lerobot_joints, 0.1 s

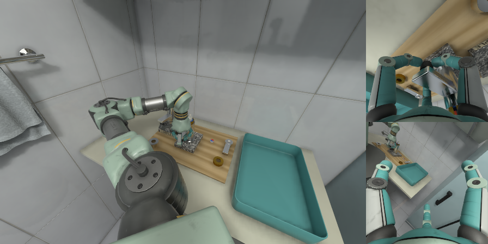R joints 18 52 44 125 -76 97 -139, 301 -285 405, 34 94 -7, 94 -33 7, 142, tips 0 -82 147, 71 41 147, -71 41 147. L joints 103 115 -99 121 -133 117 91, 188 569 100, 0 0 -100, -58 82 0, 21, tips 0 18 131, 16 -9 132, -15 -9 131. Torso joints 413. Base. Head 72 35. Camera 42 92 576, 25 77 -58, 95 -31 1
{"right_j1.pos": 17.7, "right_j2.pos": 52.5, "right_j3.pos": 43.6, "right_j4.pos": 125.2, "right_j5.pos": -76.1, "right_j6.pos": 97.5, "right_j7.pos": -138.7, "right_grip.pos": 100, "right_thumb_x.pos": 0.0, "right_thumb_y.pos": -81.8, "right_thumb_z.pos": 146.7, "right_index_x.pos": 70.7, "right_index_y.pos": 40.8, "right_index_z.pos": 146.7, "right_middle_x.pos": -70.7, "right_middle_y.pos": 40.8, "right_middle_z.pos": 146.7, "left_j1.pos": 102.6, "left_j2.pos": 115.4, "left_j3.pos": -98.7, "left_j4.pos": 120.6, "left_j5.pos": -132.9, "left_j6.pos": 117.3, "left_j7.pos": 91.2, "left_grip.pos": 15, "left_thumb_x.pos": 0.0, "left_thumb_y.pos": 18.4, "left_thumb_z.pos": 131.4, "left_index_x.pos": 16.3, "left_index_y.pos": -9.1, "left_index_z.pos": 131.7, "left_middle_x.pos": -15.5, "left_middle_y.pos": -9.1, "left_middle_z.pos": 131.4, "t1.pos": 413.4, "forward.pos": 0.0, "left.pos": 0.0, "turn_left.pos": 0.0, "pan.pos": 72.1, "tilt.pos": 35.2}

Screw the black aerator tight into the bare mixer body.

{"right_j1.pos": 17.7, "right_j2.pos": 52.4, "right_j3.pos": 43.6, "right_j4.pos": 125.2, "right_j5.pos": -76.1, "right_j6.pos": 97.5, "right_j7.pos": -138.7, "right_grip.pos": 100, "right_thumb_x.pos": 0.0, "right_thumb_y.pos": -81.8, "right_thumb_z.pos": 146.7, "right_index_x.pos": 70.7, "right_index_y.pos": 40.8, "right_index_z.pos": 146.8, "right_middle_x.pos": -70.7, "right_middle_y.pos": 40.8, "right_middle_z.pos": 146.8, "left_j1.pos": 103.2, "left_j2.pos": 115.6, "left_j3.pos": -99.1, "left_j4.pos": 120.7, "left_j5.pos": -133.0, "left_j6.pos": 117.2, "left_j7.pos": 93.8, "left_grip.pos": 4, "left_thumb_x.pos": 0.0, "left_thumb_y.pos": 16.5, "left_thumb_z.pos": 130.3, "left_index_x.pos": 12.0, "left_index_y.pos": -6.9, "left_index_z.pos": 129.5, "left_middle_x.pos": -12.3, "left_middle_y.pos": -6.7, "left_middle_z.pos": 129.4, "t1.pos": 413.4, "forward.pos": 0.1, "left.pos": -0.1, "turn_left.pos": 0.0, "pan.pos": 72.1, "tilt.pos": 35.2}
